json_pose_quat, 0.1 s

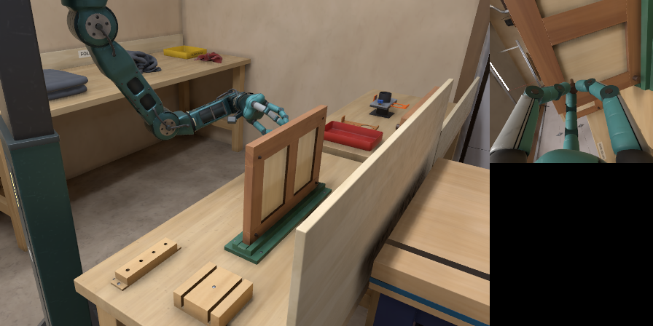R 518 -260 1018, 22 -95 -23, 66 32 -68, 8, tips 0 -10 151, 14 8 152, -9 5 151. Base. Camera -242 -1106 1422, 54 73 -43, 81 -58 3
{"arm": {"position": [0.518, -0.260, 1.018], "rotation": [0.307, 0.220, 0.752, -0.541], "gripper": 0.008, "thumb": [0.000, -0.010, 0.151], "index": [0.014, 0.008, 0.152], "middle": [-0.009, 0.005, 0.151]}, "base": [0.000, 0.000, 0.000]}

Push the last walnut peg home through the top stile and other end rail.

{"arm": {"position": [0.566, -0.248, 1.032], "rotation": [0.359, 0.174, 0.714, -0.575], "gripper": 0.025, "thumb": [0.001, 0.013, 0.136], "index": [-0.023, -0.014, 0.117], "middle": [0.023, -0.007, 0.127]}}
